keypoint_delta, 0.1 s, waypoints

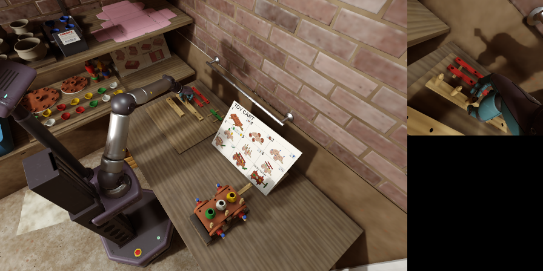R -118 998 1018, 0 100 0, 81 0 58, 26, tips 15 27 124, 24 67 125, 6 67 125, -10 41 66, -22 39 60. Base. Camera 1865, 0 81 59, 100 1 0

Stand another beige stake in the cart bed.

R500502499497499498504499503t500500500i500501500m500500500r500500500l500500500 B500500500
